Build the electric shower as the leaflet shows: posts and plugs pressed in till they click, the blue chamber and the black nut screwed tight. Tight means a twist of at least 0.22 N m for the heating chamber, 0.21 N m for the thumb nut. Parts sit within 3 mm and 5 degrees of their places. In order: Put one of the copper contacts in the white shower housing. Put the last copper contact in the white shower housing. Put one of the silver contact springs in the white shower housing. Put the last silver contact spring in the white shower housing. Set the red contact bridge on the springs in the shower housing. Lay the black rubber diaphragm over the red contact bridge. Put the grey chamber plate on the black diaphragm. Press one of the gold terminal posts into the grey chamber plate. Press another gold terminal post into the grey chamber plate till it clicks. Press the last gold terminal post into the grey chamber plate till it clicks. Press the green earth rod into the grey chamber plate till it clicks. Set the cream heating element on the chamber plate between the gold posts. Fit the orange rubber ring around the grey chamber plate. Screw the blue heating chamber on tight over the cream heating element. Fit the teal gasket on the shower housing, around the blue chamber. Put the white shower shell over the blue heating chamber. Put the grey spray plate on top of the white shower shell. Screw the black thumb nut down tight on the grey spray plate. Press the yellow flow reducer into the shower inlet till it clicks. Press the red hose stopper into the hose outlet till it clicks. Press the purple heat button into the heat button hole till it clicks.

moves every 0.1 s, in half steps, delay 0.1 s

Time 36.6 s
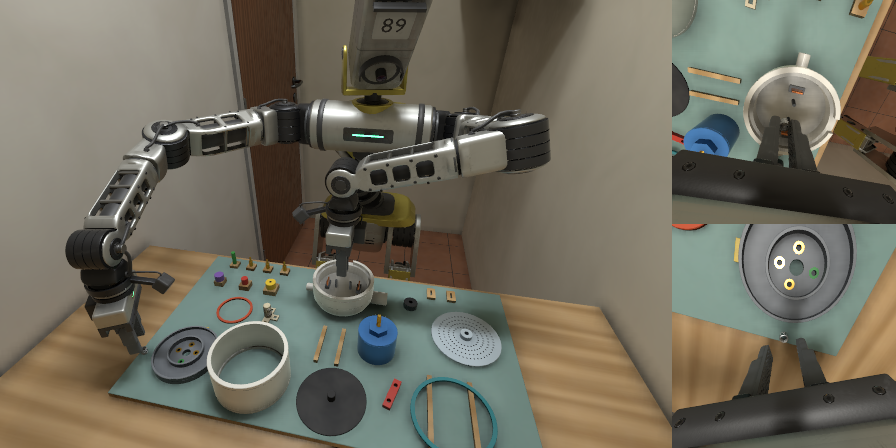C533 R408638358500600500533500405031e410565428 L503625396500600500519500598012e570549384

L498522502
L500508500
hold
hold
R502514500500500500497 L500506500
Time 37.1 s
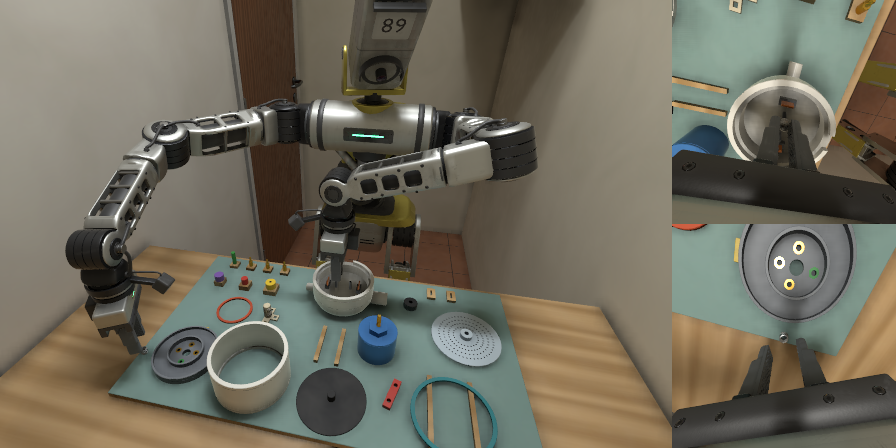C533 R408638358500600500533500405031e410565428 L502629397500600500519500598012e569551384

R506526501 L500512500
R504532500500500502497 L500514500
R502528500 L500514500
R500518500 L500514500
R500506500 L500514500
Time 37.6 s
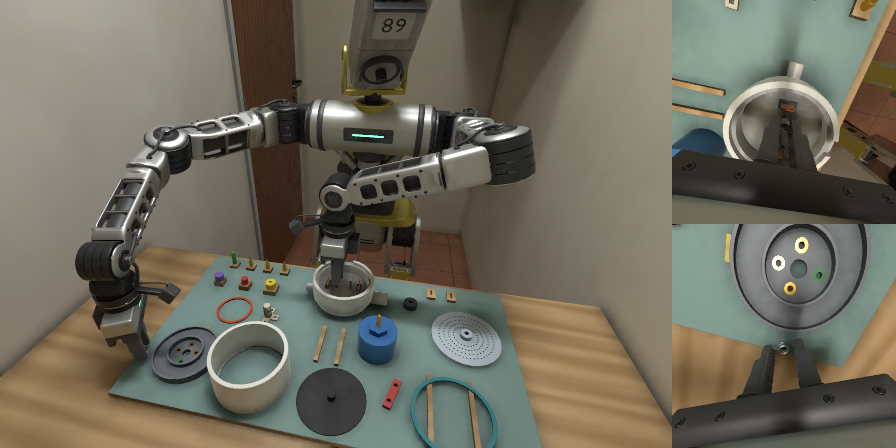C533 R409644358499600500533500405025e411568427 L502632397500600500519500598012e569552383

L500514500
L500514500
L500512500
L500510500
L500506500
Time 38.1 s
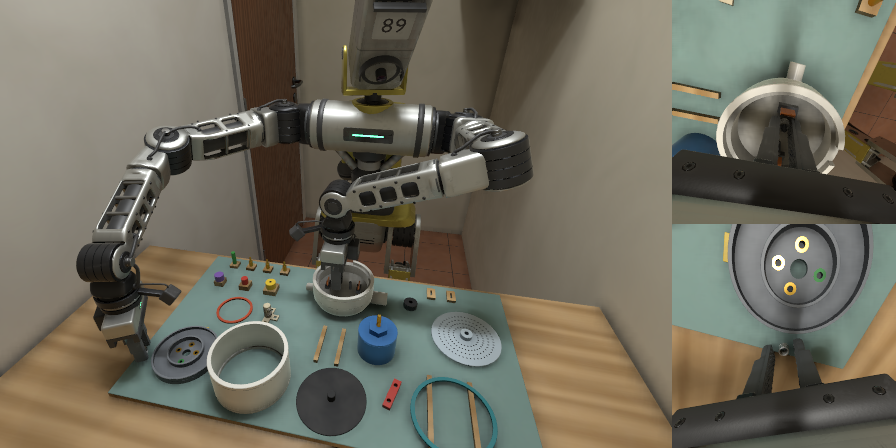C533 R409645358499600500533500405025e411568427 L502635397500600500519500598012e568555383

hold
R500500500500500500497
hold
R500500500500500500497
R500500500500500500497
R500500500500500500497
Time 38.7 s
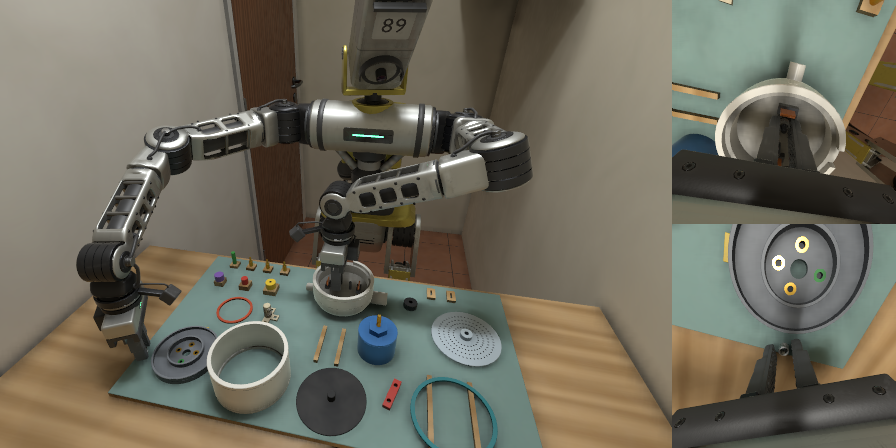C533 R409644358499600500533500405020e411568427 L502636397500600500519500598012e568555383

R500500500500500500497
R500500500500500500497
R500500500500500500497
R500500500500500500497
R500500500500500500497
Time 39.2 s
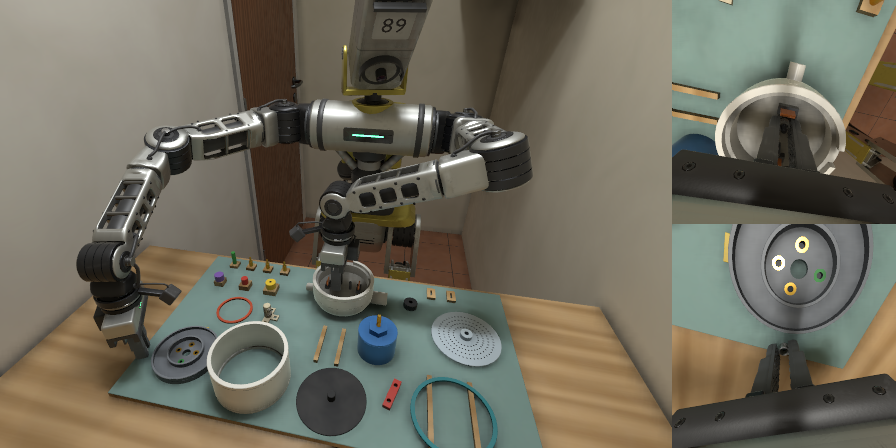C533 R409644358499600500533500405013e411568427 L502636397500600500519500598012e568555383

hold
hold
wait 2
L500502500500500500509
hold
hold
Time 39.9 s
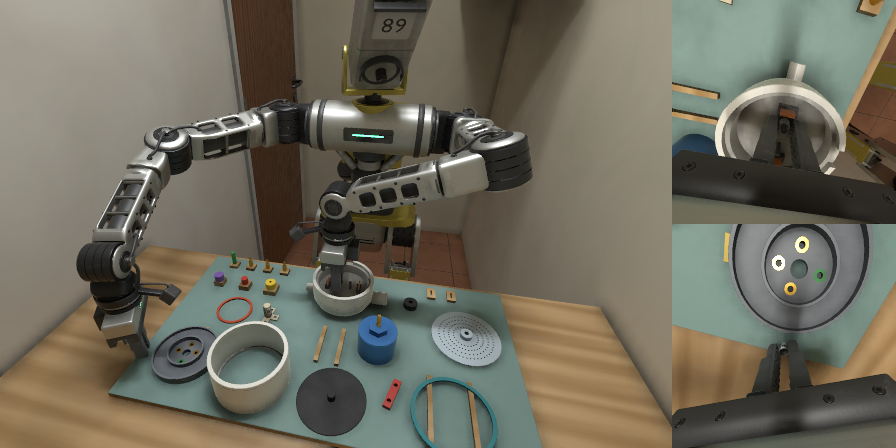C533 R409644358499600500533500405011e411568427 L502636397500600500519500598021e568555383

hold
R500492500 L500490498
R502474500 L500472498
R516460506500504500500 L503452488500494500500
R541452514500506500500 L511440475500484500500
R566458525500510500500 L518434458500472500500
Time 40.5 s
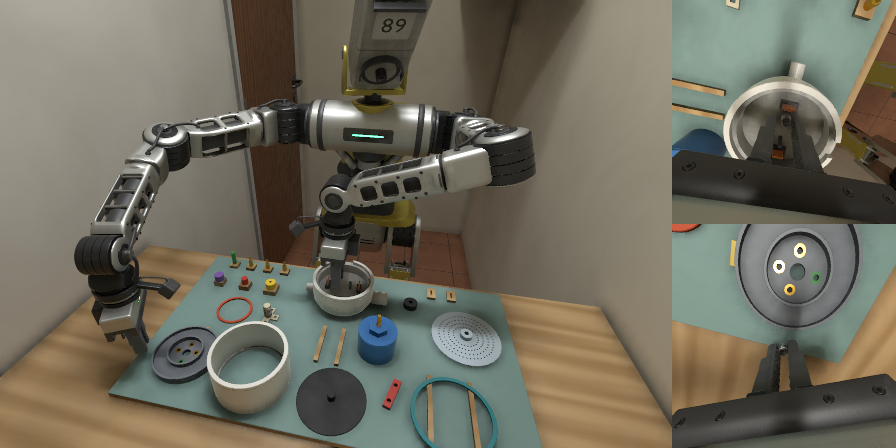C533 R410640359499600500532500405011e410566428 L502631396500600500518500598021e569552383

R585468533500514498500 L523436446500466500500
R595478536500514498500 L524444440500464500500
R599482536500514500500 L524452436500462500500
R601486536502514500500e507478495 L527462430500462498500e525482507
R601488538502516498500 L529472427500462498500e521486506
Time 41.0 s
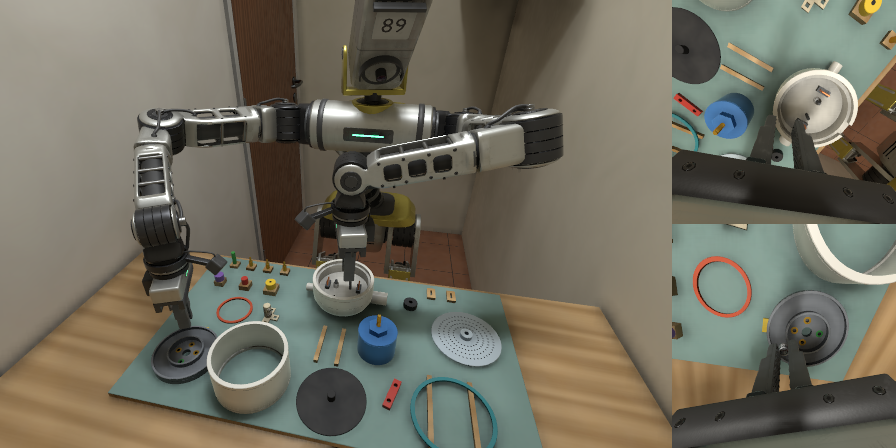C533 R435631368499600499520500402011e408558432 L509614380500600500484500599021e580544385

R601488538500516498500 L532484425500462500511
R601488538500516500500 L532496423500462500500
R601488536500514500500 L532508423500462500500
R599488536502514498500 L529522427500464500500
R599488536502516498500 L527536434498464500500
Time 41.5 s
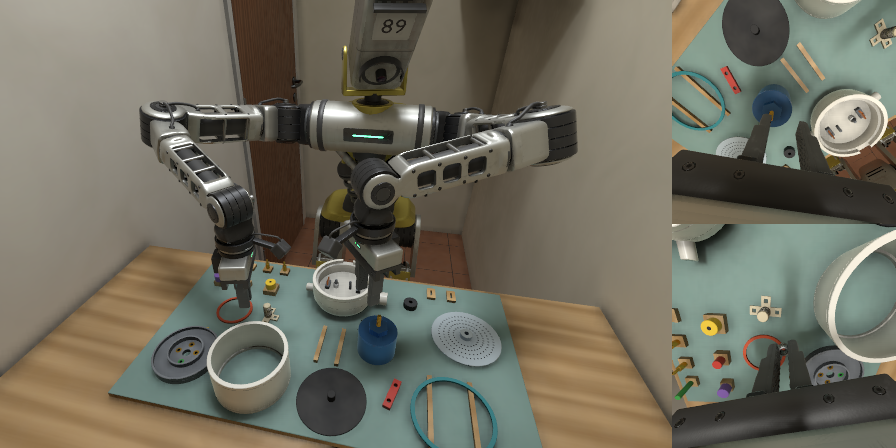C533 R459628377499600500507500400011e411555428 L516611362500600501454499589032e583545385

R599488536500516500500e542482462 L524548440498462500500
R599488536500514500500e548480461 L521558446500462500500
R599488538500514500500e556480459 L519566450500462500500
R601488538500516498500e560484460 L519570454498464500500
R601488536500516498500e566486460 L517568455498466500500
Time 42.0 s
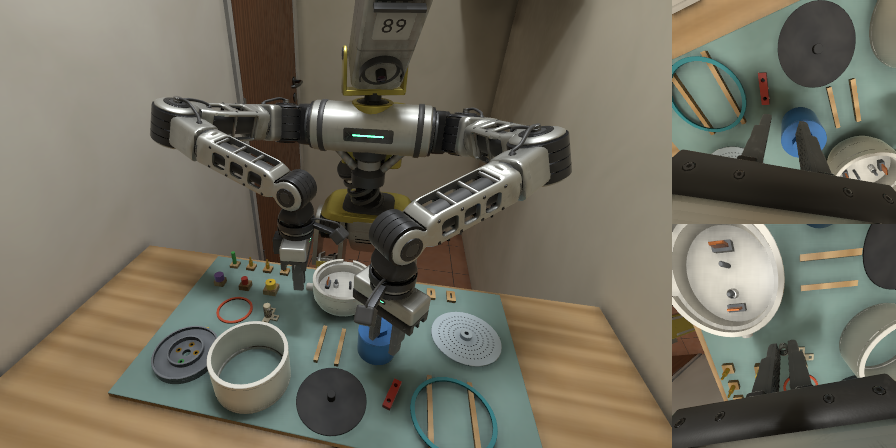C533 R485625387499600500493500400011e424551418 L523625346500600501426499567032e582554383

R595494536500514500500 L514556463498470500500
R583508532500512500500 L511542473500478500500
R560520522500508498500 L506524484498488500500
R529530511500504498500 L503510492
R508528503
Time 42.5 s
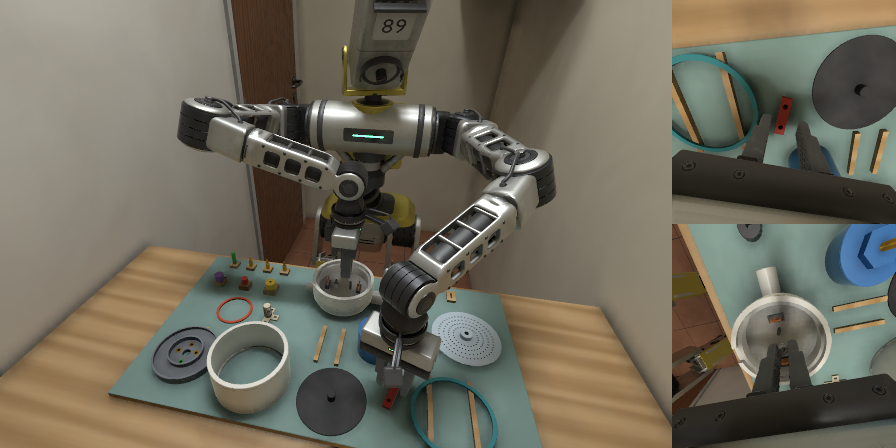C533 R508625395499600500482500402011e441549409 L526638338500600500413500548032e579562382

L500498500500500500500
hold
hold
L500500500
R500504500500500500497 L500508500500500500495
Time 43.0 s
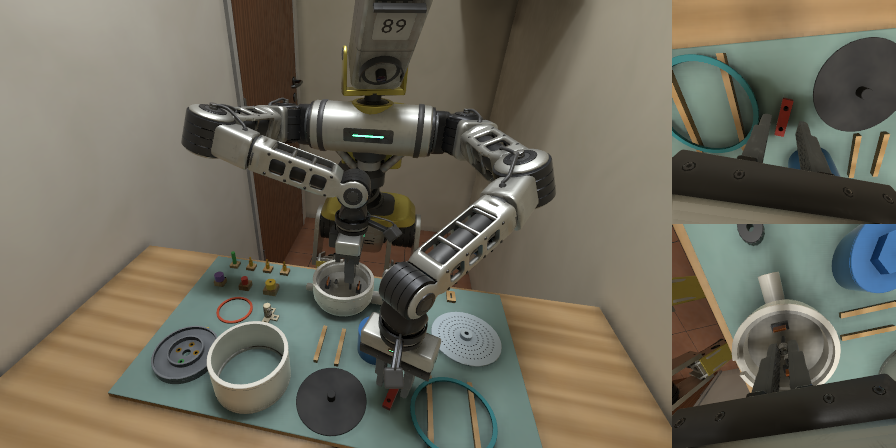C533 R509629396499600500481500402011e442551408 L526638337500600500412500548032e579562382

R500508502 L502520502
R500514502 L502530504
R500514500500500500497 L502532502
R500514500 L500524500
R500514500 L500510500
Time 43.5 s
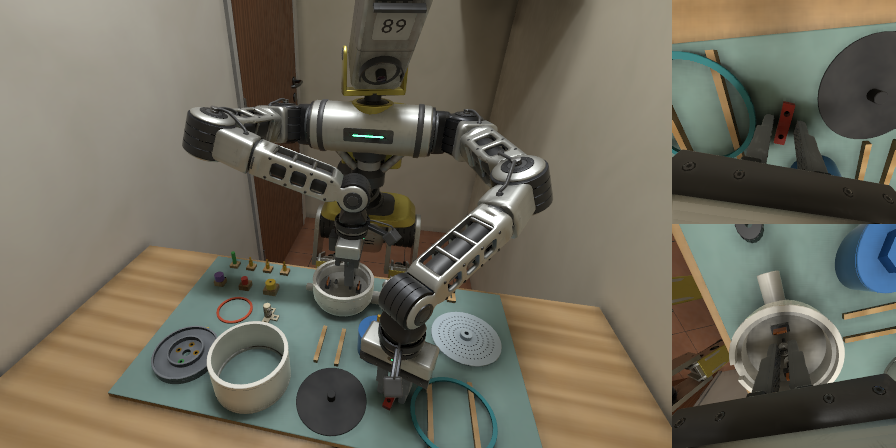C533 R509632396499600500481500402011e442553407 L526644338500600500412500548027e578566382

R500514500
R500514500
R500514500
R500512500
R500508500
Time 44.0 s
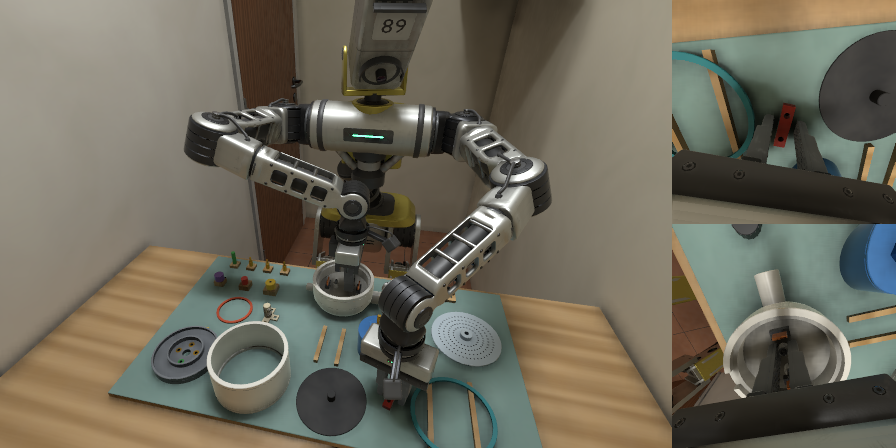C533 R509636396499600500481500402011e443555407 L526645338500600500412500548027e578566382

hold
L500500500500500500495
hold
hold
L500500500500500500495
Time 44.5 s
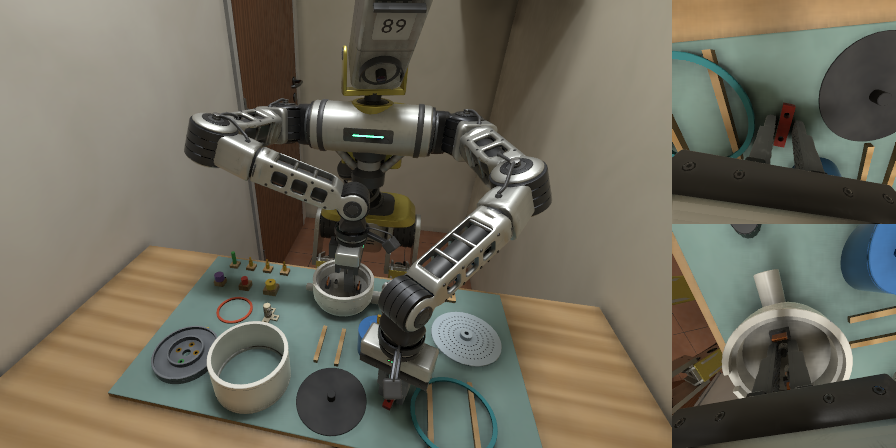C533 R509636396499600500481500402011e443555407 L526645338500600500412500548022e578566382

hold
L500500500500500500495
hold
L500500500500500500496
hold
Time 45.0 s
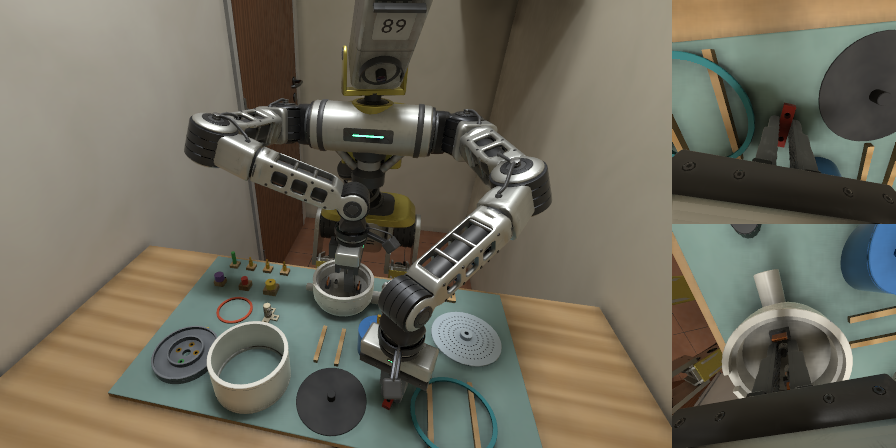C533 R509636396499600500481500402011e443555407 L526645338500600500412500548013e578566382

hold
hold
hold
R500502500500500500509 L500502500500500500490
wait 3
R500490498
R498472498
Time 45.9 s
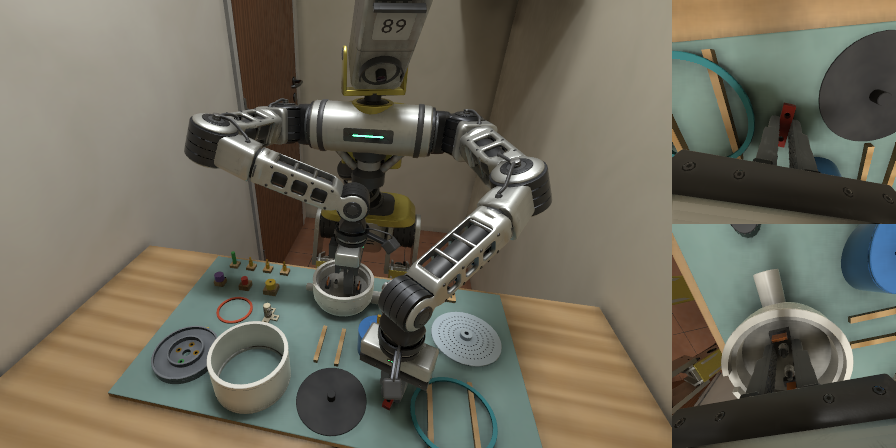C533 R509636396499600500481500402020e443555406 L526645338500600500412500548012e578566382

R485454492 L500492500
R464444482 L500476500
R439444470 L498454504500504500500
R417456462e436480538 L497436512500514500500
R406472454500498500526e438488540 L494428520502524500500
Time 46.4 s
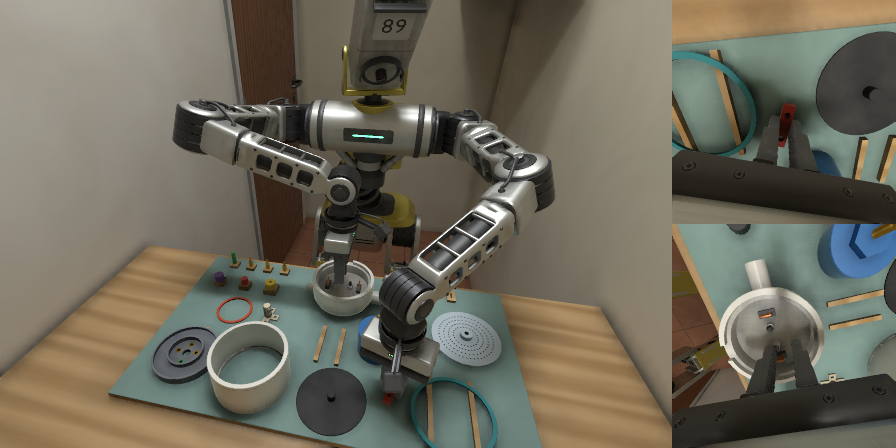C533 R500624391500600500481500402020e431549413 L526638339500600500414500550012e580561382

R402488452 L489428527502530500500
R400498452500500500540 L489436533500534500500
R398502452500500500532 L486444537500536500500
R400502452500498502521 L483456545502536500500
R401500450 L481468552502536500500e505472507
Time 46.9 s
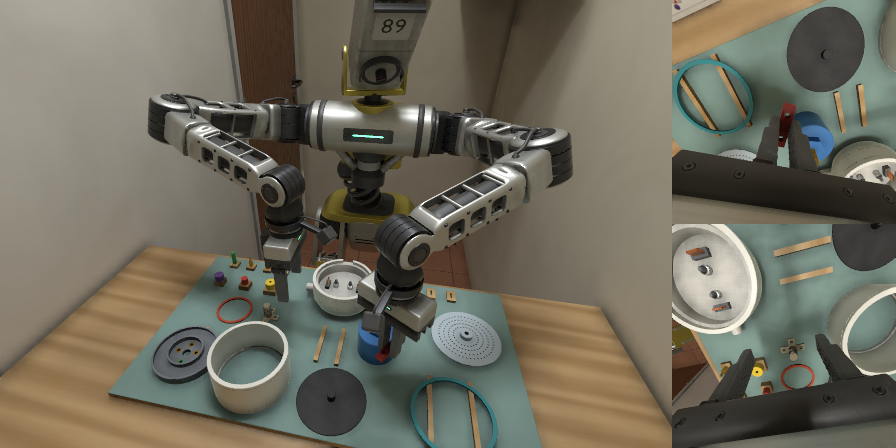C533 R473621378500600500482500402083e417551423 L523621347500600500432500574012e584551384

R399502450 L480480560500536500500
R398504452500500500500 L477490566500536500500
R402514452500498500500 L475496570500536500500
R406528452 L473500572502536500500
R412542457e498522498 L473500572502536500500
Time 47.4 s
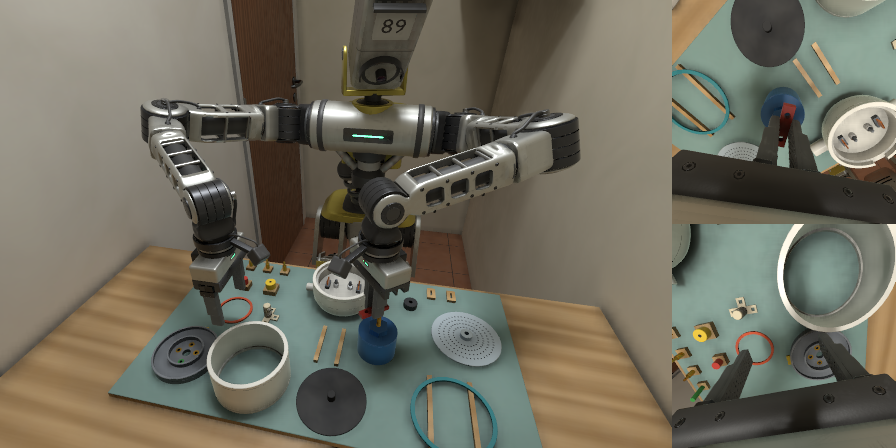C533 R447623365500600500484500401083e412556427 L517617364500600500460500592012e584547385

R421554462e505526488 L473500572500536500500
R441552470 L475500572500536500500
R460544480 L475500570502536500500
R477528488 L475506570502536500500
L477514570500536500500
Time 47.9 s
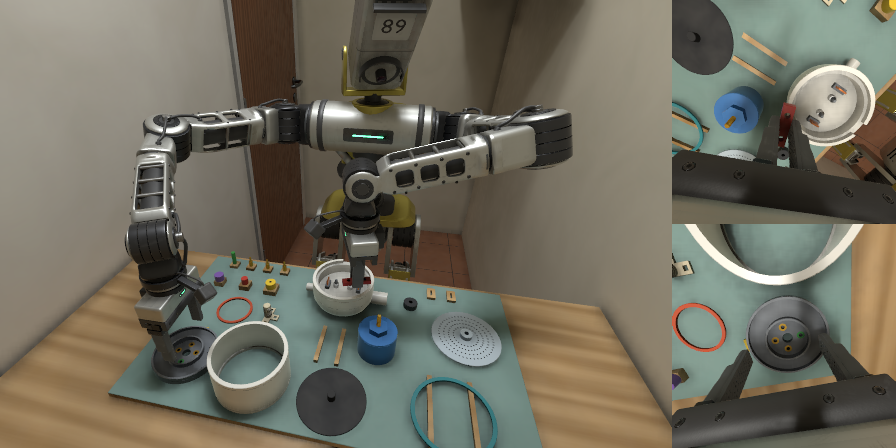C533 R431635358500600501484501401083e413561425 L511617381500600500490500599012e581546385

R500502498500498500500 L478528562500532500500
L481542550500528500500
L488548535502520500500
L494544518502510500500e484516496
L497530506
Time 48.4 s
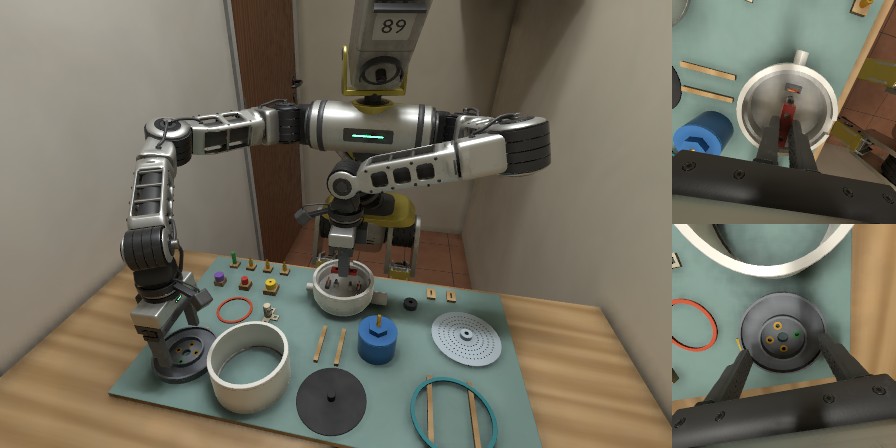C533 R430636357500600501484501401083e413562425 L505626396500600500518500598012e573550384

L500512500
hold
R500500500
L500500500
L500504500498500500500
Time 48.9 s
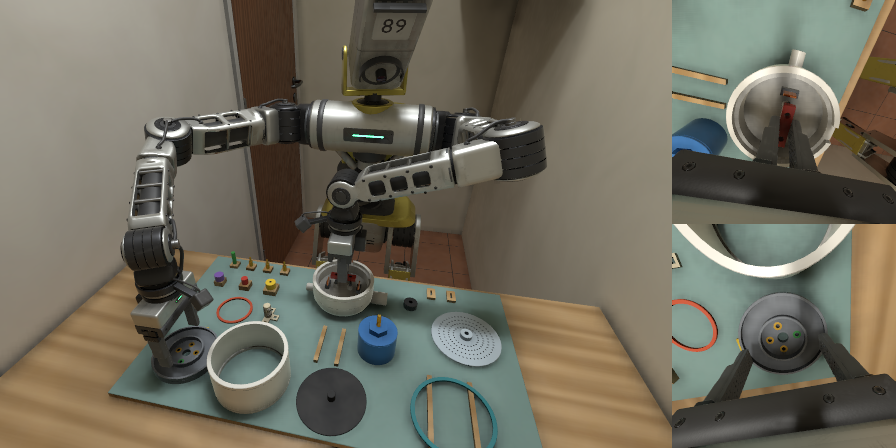C533 R430636357500600501484501401083e413562425 L505629397500600501518499598012e572551383

L500508498
L500512498
L500514498
L500514500
L500512500
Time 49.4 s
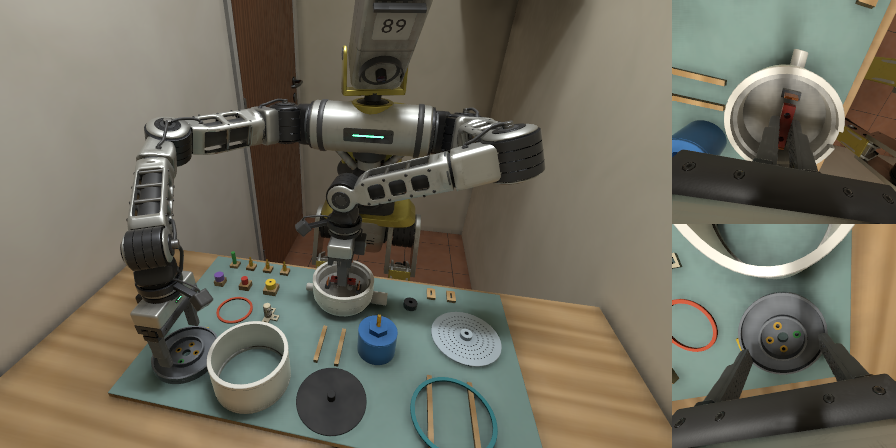C533 R430636357500600501484501401083e413562425 L505632396500600500518500598012e572552383

L500510500
hold
hold
L500502500500500500510
L500502500500500500509
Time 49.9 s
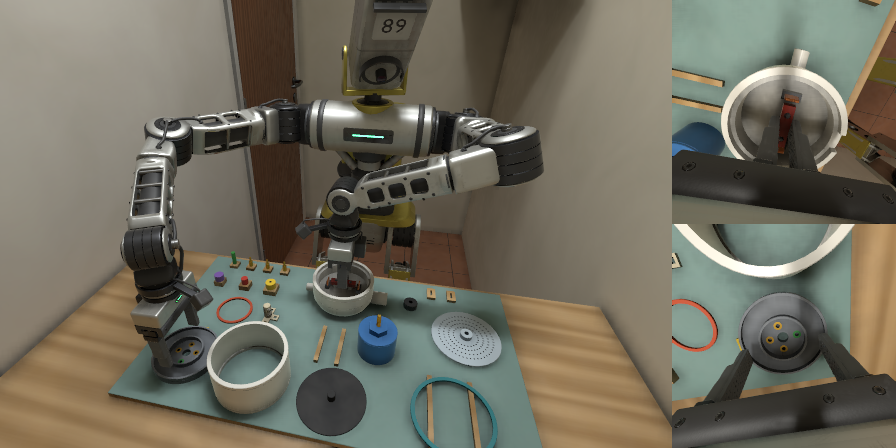C533 R430636357500600500484500401083e414562425 L505633396500600500518500598015e572553383

hold
hold
L500496500
L500482500
L499466494
L497458470
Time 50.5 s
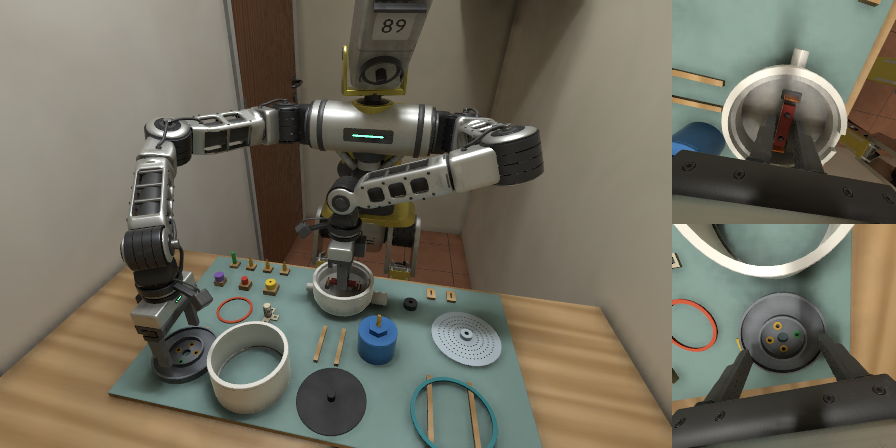C533 R430636357500600501484501401083e413562425 L505631396500600500518500598021e572551383

L496458443
L492468419
L491480405500500500509
L490490397
L490496395
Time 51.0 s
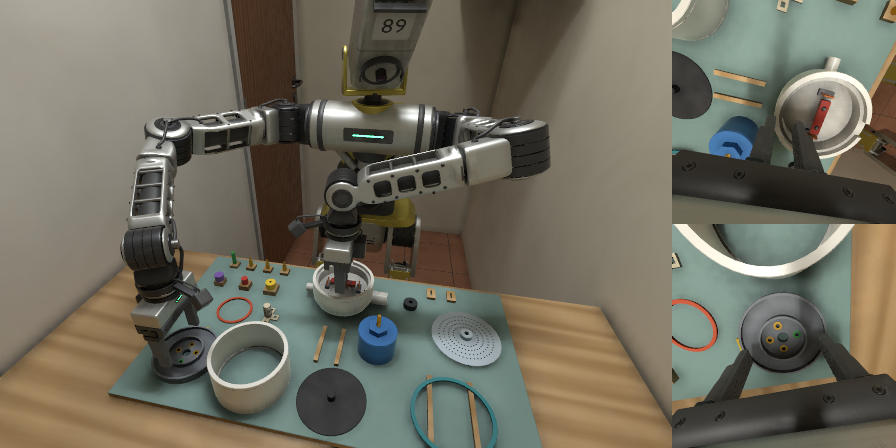C533 R430636357500600500484500401083e413562425 L504623380500600500518500598030e574550383

L490504399500502500500
L490512399
L490528400
L491542407
L492552417
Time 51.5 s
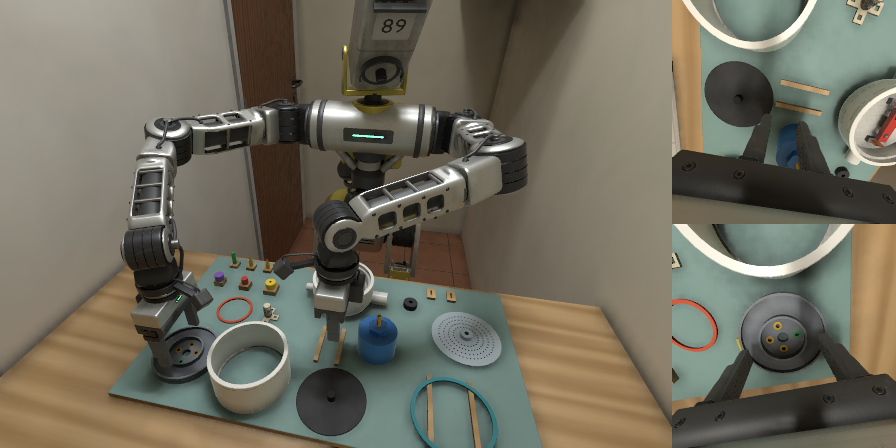C533 R430636357500600500484500401083e413562425 L501625353500600501519499598030e566558383

L491554427
L493544445
L494532463
L496518480
hold
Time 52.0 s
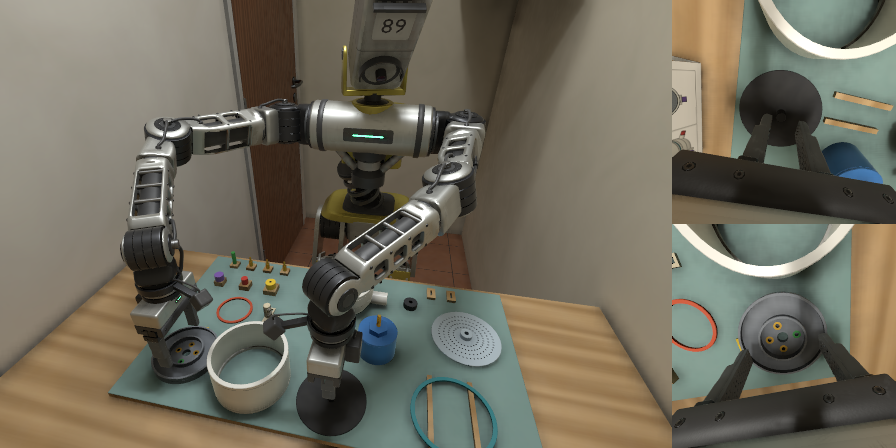C533 R430636357500600500484500401083e413562425 L500637335500600501519499598030e548571388

hold
hold
L502512502498500500497
L502526504498500500496
L502532502
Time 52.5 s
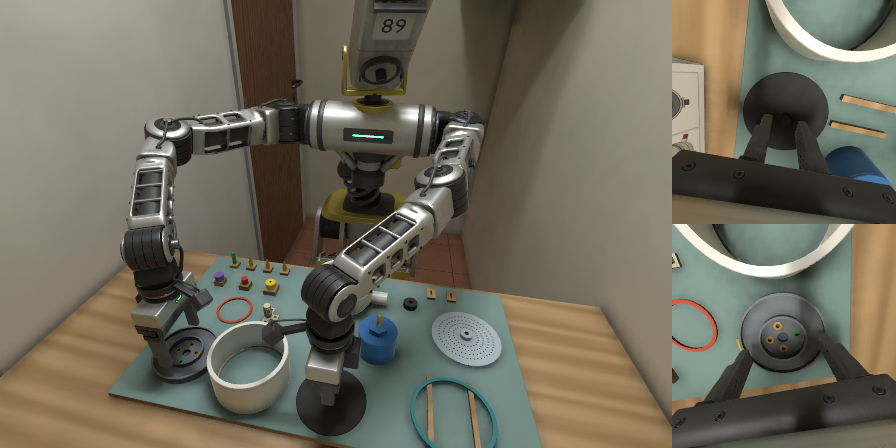C533 R430636357500600500484500401083e414562425 L500638335500600500519500598027e548571387

L502530502
hold
L500506500
hold
L500500500500502500497
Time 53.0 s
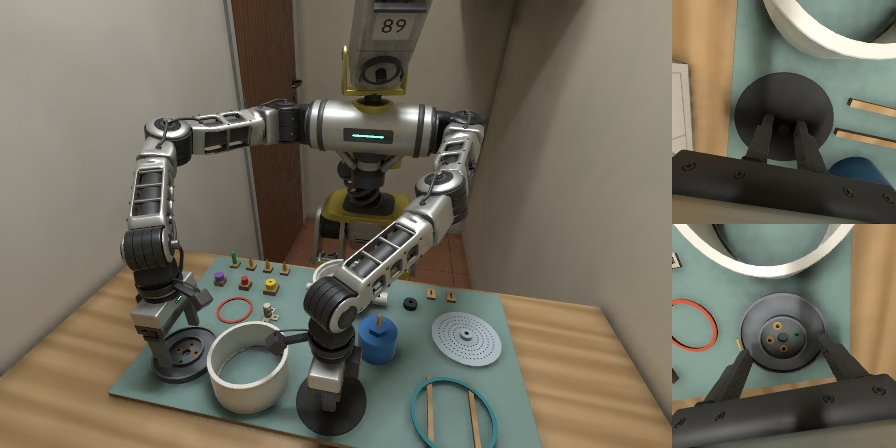C533 R430636357500600501484501401083e413562425 L500644336500600499519501598026e548574388

L500500500500500500496
L500500500500500500497
hold
L500500500500500500497
hold
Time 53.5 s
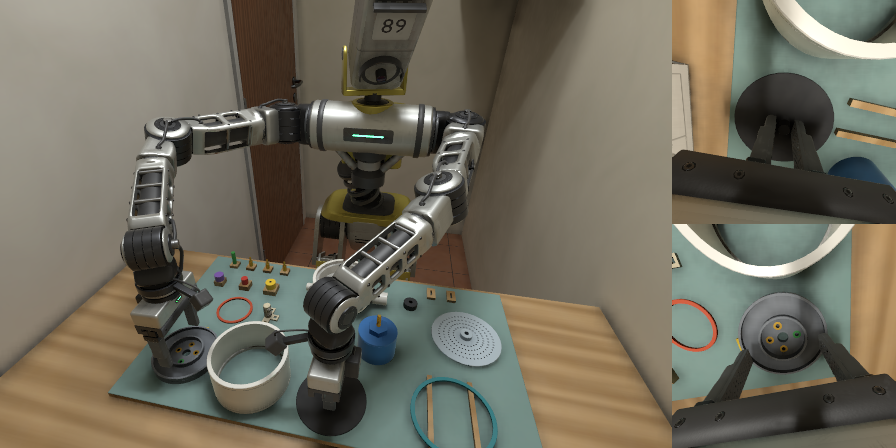C533 R430636357500600501484501401083e414562425 L500644336500600499519501598021e548575388

L500500500500500500497
hold
L500500500500500500497
hold
hold
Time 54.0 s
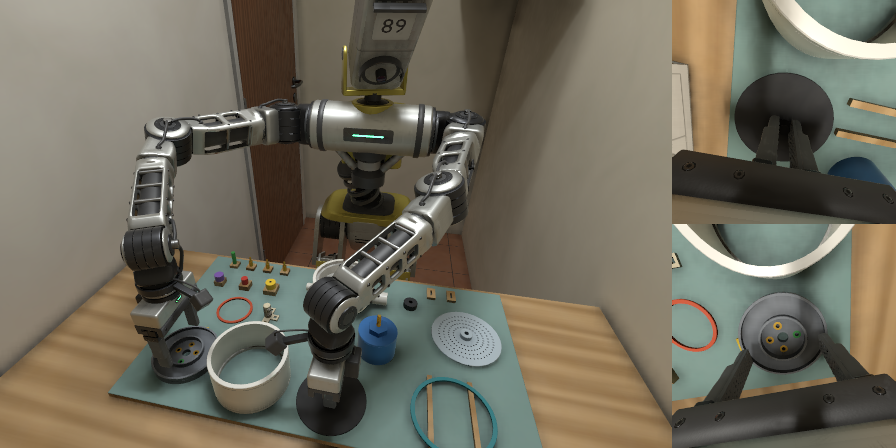C533 R430636357500600501484500401083e414562425 L500644336500600499519501598013e548575388

hold
hold
L500500500500500500497
L500500500500500500496
L500500500500500500508
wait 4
L500484500
L500464504
L501444514
L503434530
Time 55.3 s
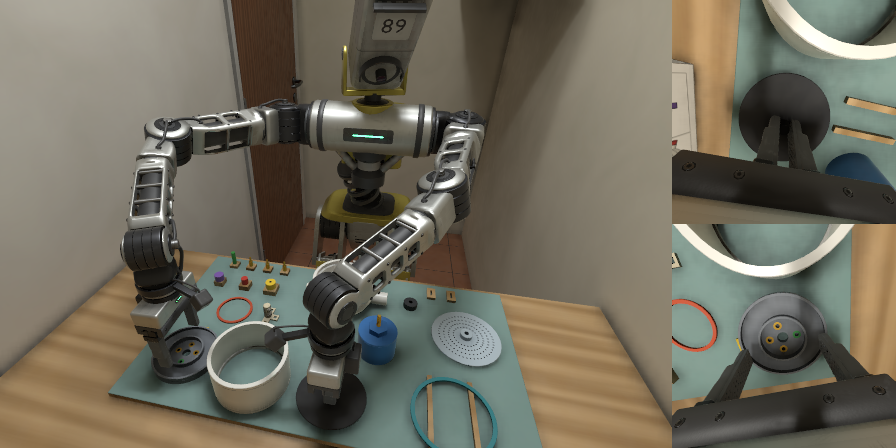C533 R430636357500600501484501401083e413562425 L500639336500600499519501598012e552570386

L507426549
L508426565e560434488
L506432577e555436495
L508442585e550442501
L509460593
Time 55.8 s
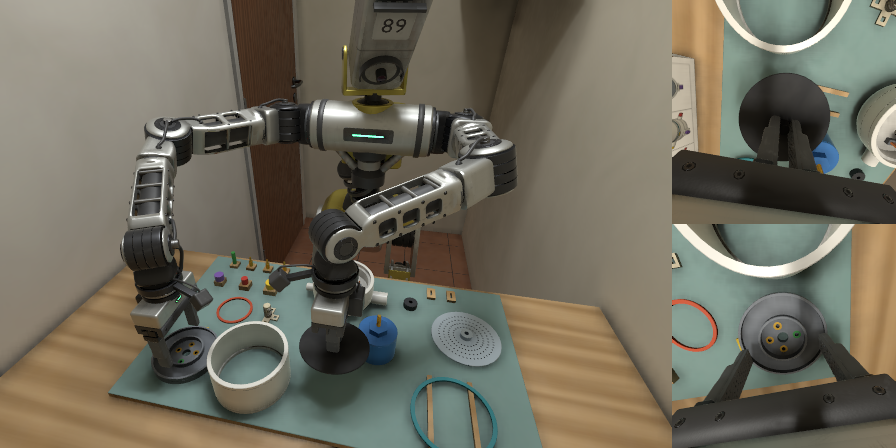C533 R430636357500600501484501401083e413562425 L501622350500600499519501598012e565556383

L508478599
L508494603
L510502605
L510508605
L508514601
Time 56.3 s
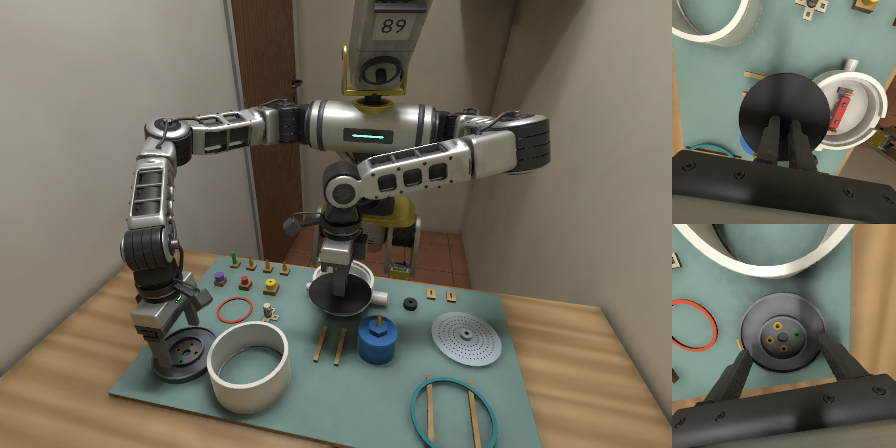C533 R430636357500600501484501401083e414562425 L504617376500600499519501598012e574548384

L507526587
L505536569
L502540540
L500536516
L500522504
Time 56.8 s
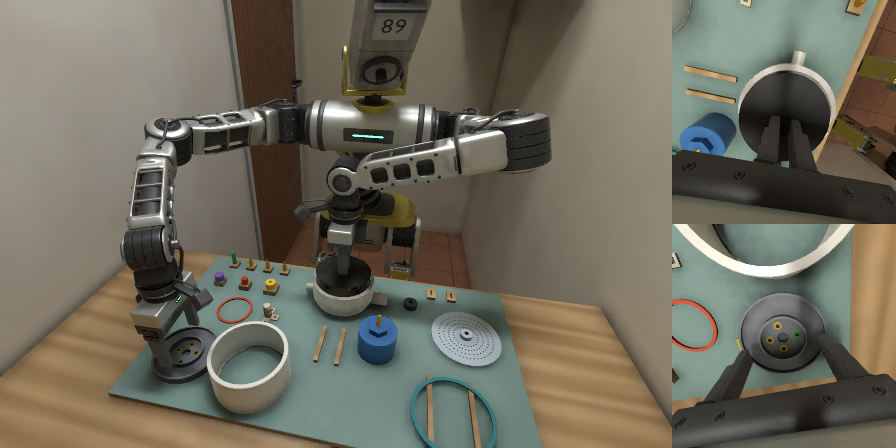C533 R430636357500600501484501401083e414562425 L505625396500600499519501598012e573549384

hold
hold
hold
R502514500500500500497 L500502500504500498500
R504528500 L500502500508500499500
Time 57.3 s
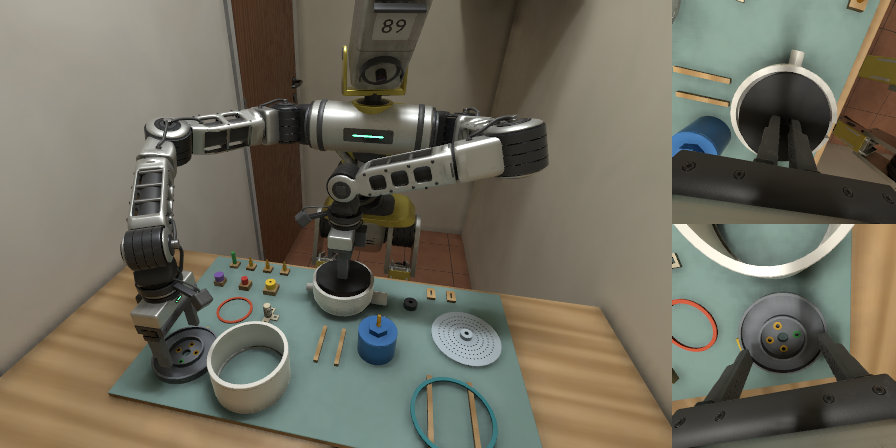C533 R430636357500600500484500401082e413562425 L505626396500600500519500598012e573549384

R504534500500500500497 L500504500508500499500
R502528500 L500506498506500499500
R500518502 L500506500
R500506500 L500506500
L500504498e496494502
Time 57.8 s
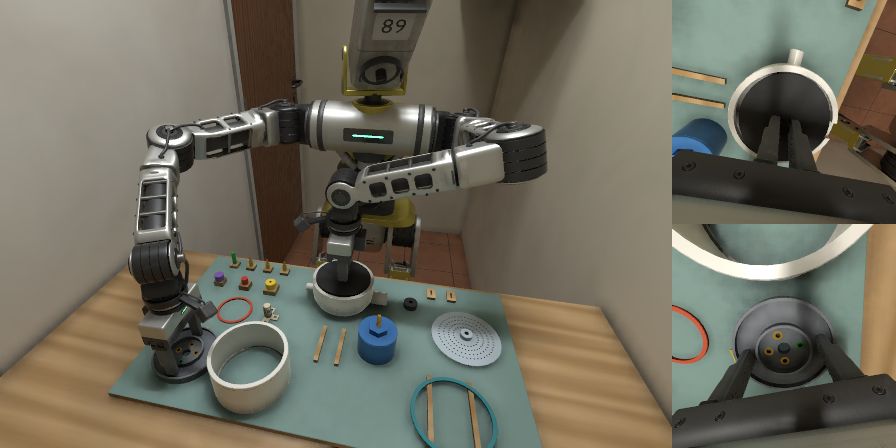C533 R430643357500600500484500401077e414566424 L505628396501600505519495598012e573552383

L500504498
L500506498496500502500
L500508500494500501500
L500506502494500501500
L500504502494500501500
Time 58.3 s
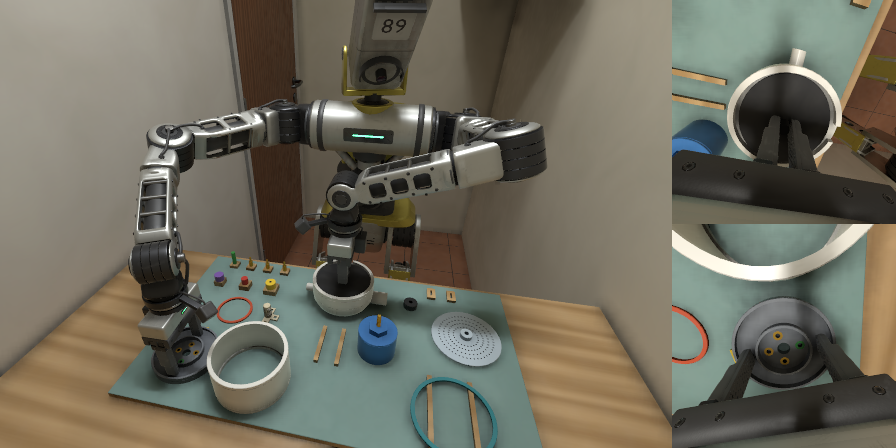C533 R430643357500600500484500401077e414566424 L506630396501600502519498598012e572551383

hold
L500502500
hold
R500500500500500500497
R500500500500500500496
